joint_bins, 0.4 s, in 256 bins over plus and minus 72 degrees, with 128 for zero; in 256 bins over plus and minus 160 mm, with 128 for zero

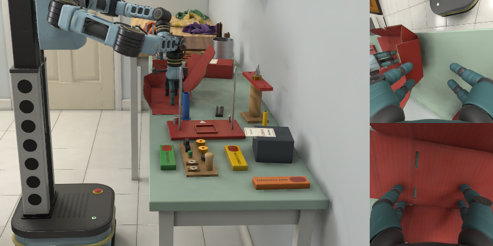R joints 73 34 -91 92 75 -81 -37, 477 -118 15, 0 0 -100, -12 99 0, 107, tips 19 -62 131, 19 62 131, -19 62 130, -19 -63 131. L joints 58 62 -67 108 98 -66 -56, 457 165 94, 5 -53 -85, 8 85 -53, 65, tips 18 41 124, 19 -41 125, -19 -40 125, -19 41 125. Torso joints 655. Base. Camera 327 -2090 644, 9 93 -35, 100 -9 2

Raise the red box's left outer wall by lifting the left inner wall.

132 134 132 137 131 122 135 148 128 135 129 128 120 128 128 119 128 128 137 129 158 75 113 113 108 77 177 186 128 130 129 128 126 129 128 124 129 128 130 128 129 128 128 128
